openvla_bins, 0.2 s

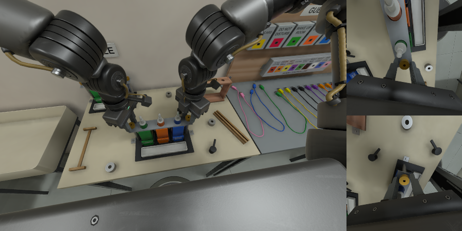R 60 8 457, 0 59 81, 64 62 -45, 31. L -159 36 437, 0 59 81, -25 78 -57, 31. Base. Camera 1315, 0 -58 -81

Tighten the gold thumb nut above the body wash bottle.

128 128 128 128 78 59 72 128 128 128 128 78 59 71 128 128 128
